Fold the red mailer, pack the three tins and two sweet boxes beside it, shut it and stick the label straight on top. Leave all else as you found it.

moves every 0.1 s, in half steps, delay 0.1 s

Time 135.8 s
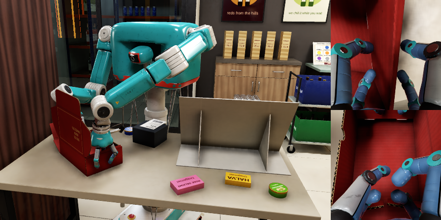C518 R416612508549568446415551487006t500500623i519500591m500519591r481500591e407592606 L442624478488598513599513496064t500539623i538500623m500461623r461500623e507535494

L503506495t500497500m500495501r502500500
Rm500502501 L502506497502500501500t500494500i499500500m500504500r505500500
Rr499500500 L501506498t500494499m500511499r506500499
L502506497503500502500t500494500m500512499r506500500
L502504497t500495500m500504500r505500500
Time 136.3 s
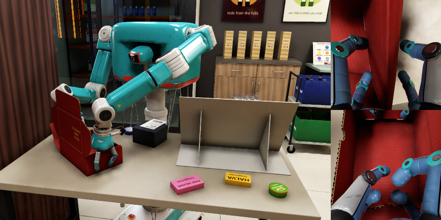C518 R416612508549568446415551487006t500500623i519500591m500519591r481500591e407592606 L442626477486598515599515496057t500533623i539500623m500462624r465500623e507537494

Rm500501502 L502502497497500498500t500495500m500498499r505500500
L504500498487500487500t500496500r505500500e480482506
L503500495481500481500t500495500r505500500
Rr500500501 L505500492486500489500t500496500r505500500
L509500489491500499500t500495500r505500500
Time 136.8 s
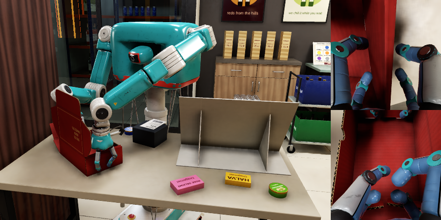C518 R415612508549568446415551487006t500500623i519500591m500519591r480500591e407592606 L443626476495600506600506495052t500526623i540500623m500460623r472500623e504534495

L506498490481500519500t500497500r505500500
L500496493469500535500t500496499i493500499m500507500r506500498
Rm500502501 L499494497469500539500t500487494i476500494m500522495r519500491e524442480
Rr499500500 L498494499474502534500t500478487i461500485m500536486r530500481
L501496498481502526500t500477484i458500478m500537480r531500477
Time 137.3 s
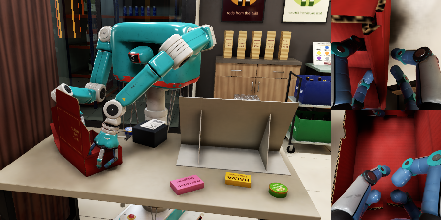C518 R416612508549568446415551487006t500500623i519500591m500519591r481500591e407592606 L443626474469594483595530491025t500513619i528500621m500475620r487500618e510523490

Rr499500500 L502498501485502521500t500486491i471500485m500525487r522500485
L501498503485502521500t500496498i489500496m500511496r513500493e554538482
L499496502484502523500t500500501i494500498m500505498r506500497
L498502499488500516500t500501501i495500499m500504498r505500497e557556491
L497510498t500501501i497500499m500502499r503500498
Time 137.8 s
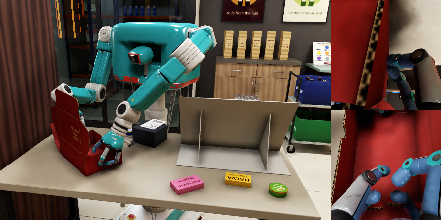C518 R416612508549568446415551487006t500500623i519500591m500519590r481500590e407592606 L443626474453584472588545485017t500511617i521500619m500480619r490500617e521531487

Rm500502502 L496516500t500502501i499500500m500499500r500500499
Rm500502502r499500501 L497524501496500502500t500501500i497500499m500500499
L497526501t500493495i485500493m500513493r512500492
Lt500486491i477500487m500522487r520500486
Rr499500502
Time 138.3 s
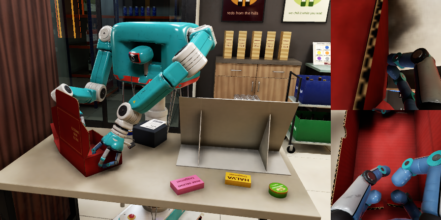C518 R416612508549568446415551487006t500500623i519500591m500519591r481500590e407592606 L443626473453584473588545485012t500509616i516500617m500483617r490500616e521532487

Lt500484491i477500486m500523486r525500483
Rr498500502
hold
Lt500487491i480500488m500520488r522500485
L497526501t500494497i491500496m500509496r510500495
L497528501t500500499i499500500m500500499r500500499
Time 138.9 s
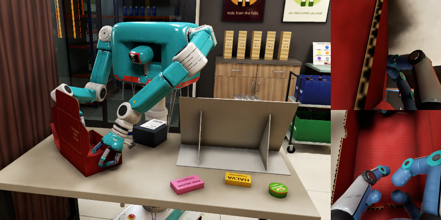C518 R416612508549568446415551487007t500500623i519500591m500520591r481500591e407592606 L443626473453584472588545485011t500508617i516500618m500483618r491500617e521532487

Rm500501502 L497530501t500502500i501500500m500499500r499500500
Rr497500501 L497532501t500500499i499500500m500501500r500500499
Lt500501500i500500499m500500499r499500500
Lt500502501i502500500m500499500r498500501
Rm500501501 L497530501t500502501r497500501
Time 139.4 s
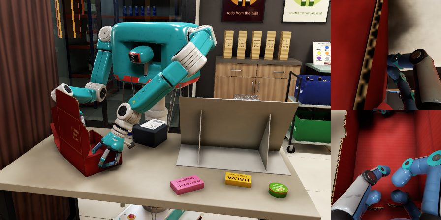C518 R416612508549568446415551487007t500500623i519500591m500519591r481500591e407592606 L443627473453584473588545486015t500509617i518500618m500481618r489500617e521532487

Rr497500502 Lt500503501i503500500m500498500r497500501
Lt500503500i503500500m500497500r497500500
Lt500503500i503500500m500497500
Lr499500500
Lt500510505i510500505m500492505r490500506
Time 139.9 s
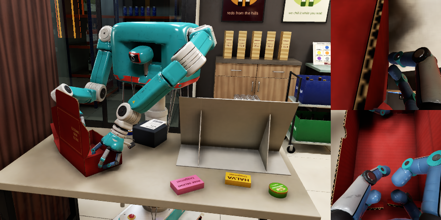C518 R416612508549568446415551487006t500500623i519500591m500519591r481500591e407592606 L443627474453585474588544486023t500514618i522500618m500478618r486500617e520531487

L497516501t500511506i509500505m500496505
L497500501t500506505m500498504r494500505
Rm500501500 L496496500t500498501i502500501m500503501r502500501
Lt500495500m500505500r504500500
Rr498500502 Lt500494500m500501500r505500500
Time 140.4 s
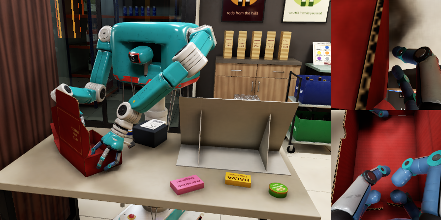C518 R416612508549568446415551487006t500500623i519500591m500519591r480500591e407592606 L443626473452584472588545485033t500521623i531500623m500474623r479500623e522531487

L500502500t500495500r505500500
Rm500501502 Lt500495500m500499500r505500500
Lt500495500r505500500
Rm500502502 Lt500495500r505500500
Lt500495500r505500500
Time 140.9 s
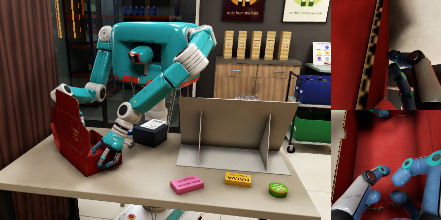C518 R416612508549568446415551487006t500500623i519500591m500519591r480500591e407592606 L443626473452583472588546484026t500513624i531500623m500473624r486500623e523532487

Lt500500499r505500500
Rr499500502 L497502501499500502500r506500500
Lt500494498i494500499m500507498r506500497
Rr499500501 Lt500483491i477500491m500523489r520500486
Lt500474483i464500480m500536478r533500471
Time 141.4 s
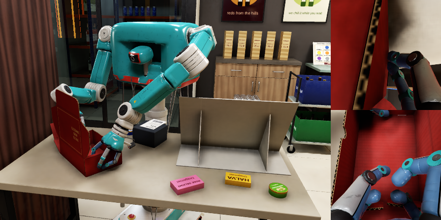C518 R416612508549568446415551487006t500500623i519500591m500519591r481500592e407592606 L443626473452583471587546484022t500510623i528500623m500475623r490500624e523532487

Lt500474479i465500477m500535475r534500466
Li474500482m500531478r533500468
Lt500477481i474500483
Lm499530479r532500470
Lm499530479
hold
R501496503m500503502 L497500505m499530479r533500469
R501474503 L497498505i474501482m498530479
R502460501m500501501r499500500 Lt499477481i474501482m498530479
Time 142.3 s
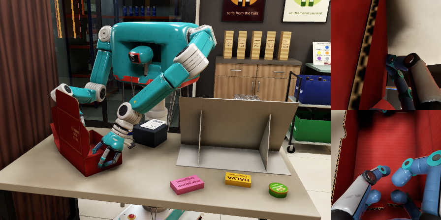C518 R416611509550568446415552487007t500500623i519500591m500520592r480500592e407591606 L443626473452583471588546484010t500506621i518500619m500482620r493500621e523532487

R502460501m500499499r500500499 Lt499477481i474501482m498530479r533501469
R502474501r501500499 Lt499480485i479501487m498525484r529501475
Lt499484488i484501491m497520489r524501481
Rm500499499 Lt499481486i480501488m497524486r528501477
Lt499479483i477501485m497527483r530501473
